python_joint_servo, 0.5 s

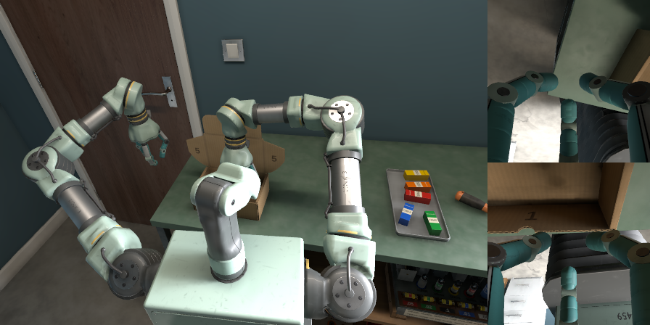R joints 124 5 -102 93 -76 98 -1, 375 57 945, -17 2 -98, -62 -78 9, 41, tips 0 -29 147, 24 14 147, -24 14 147. L joints 127 56 -101 95 -115 130 -54, 465 346 994, 7 -4 -100, 67 -74 8, 26, tips 0 21 146, 18 -11 147, -18 -10 147. Torso joints 175. Base. Camera -300 -118 1580, 78 17 -61, 15 -99 -9
right.servo_j([2.173, 0.096, -1.773, 1.625, -1.325, 1.717, -0.017])
right.gripper.move(0.041)
right.move_thumb(0.000, -0.029, 0.147)
right.move_index(0.024, 0.014, 0.147)
right.move_middle(-0.024, 0.014, 0.147)
left.servo_j([2.221, 0.973, -1.761, 1.654, -2.009, 2.262, -0.945])
left.gripper.move(0.026)
left.move_thumb(0.000, 0.021, 0.146)
left.move_index(0.018, -0.011, 0.147)
left.move_middle(-0.018, -0.010, 0.147)
torso.move(0.175)
base.move(0.000, 0.000, 0.000)

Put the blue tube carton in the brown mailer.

right.servo_j([2.205, 0.294, -1.808, 1.804, -1.325, 1.644, 0.376])
right.gripper.move(0.051)
right.move_thumb(0.000, -0.034, 0.147)
right.move_index(0.029, 0.017, 0.147)
right.move_middle(-0.030, 0.017, 0.147)
left.servo_j([2.220, 0.974, -1.761, 1.654, -2.009, 2.261, -0.946])
left.move_index(0.018, -0.010, 0.147)
